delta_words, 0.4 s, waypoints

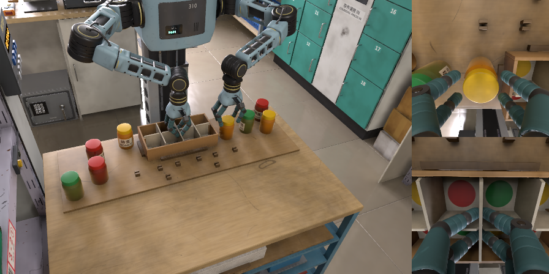R -63 794 952, -1 100 0, -92 -1 -39, 0, tips 19 -7 131, 19 7 131, -19 7 131, -19 -7 130. L 124 760 995, 0 100 0, -93 0 -38, 54, tips 19 35 131, 19 -35 131, -19 -35 131, -19 35 131. Base. Camera 855, 3 65 76, 100 -5 0

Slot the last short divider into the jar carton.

R up 7 tipaway 0 open 6t500495500i500505500m500505500r500495500 L down 3 near 1 close 16t500491500i500508500m500508500r500492500 B500500500
